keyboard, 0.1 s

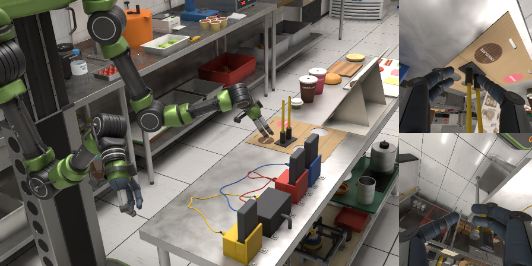R -220 744 983, 26 95 -18, 1 18 98, 20, tips 0 -19 129, 12 18 131, -12 18 131. L 213 884 1666, 51 86 3, -5 -1 100, 42, tips 0 30 146, 12 -29 147, -12 -29 147. Base. Camera 965, -3 47 88, 100 7 0

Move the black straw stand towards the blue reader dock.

L> d1 f1 w1
